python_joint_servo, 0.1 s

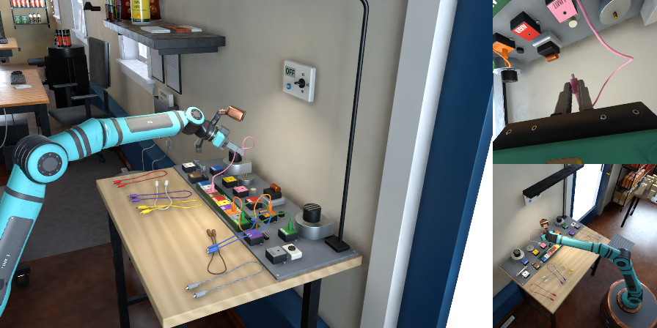R joints 2 25 69 -44 44 56, 1056 -135 206, 66 -50 -56, 60 80 -1, 12. Camera -128 -1201 802, 70 61 -38, 66 -75 2
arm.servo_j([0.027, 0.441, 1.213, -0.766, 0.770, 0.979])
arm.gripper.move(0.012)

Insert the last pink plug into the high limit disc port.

arm.servo_j([0.020, 0.451, 1.354, -1.012, 0.635, 1.246])
arm.gripper.move(0.000)
